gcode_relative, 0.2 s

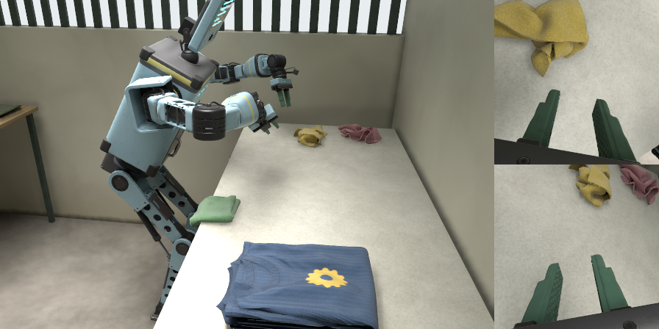R 455 -52 977, 36 69 -63, 82 9 57, 32. L 494 326 968, 26 -40 -88, -56 -81 20, 36. Base. Camera 554 -1647 1540, -11 90 -41, 99 12 0

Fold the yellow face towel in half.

T1 G91 G1 X4.0 Y32.2 Z-9.5 A-2.9 B-6.3 C-0.4 S32.3
T2 G91 G1 X-2.5 Y1.8 Z2.0 A-0.4 B-0.5 C-1.5 S36.3
